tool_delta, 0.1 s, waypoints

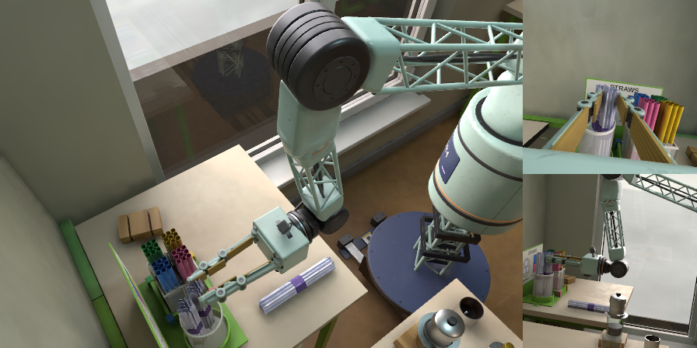R -133 822 336, -83 -1 -56, -56 0 83, 38. Base. Camera 1802, -1 79 62, 100 1 0

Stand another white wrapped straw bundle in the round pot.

R496500500500499500515 B500500500
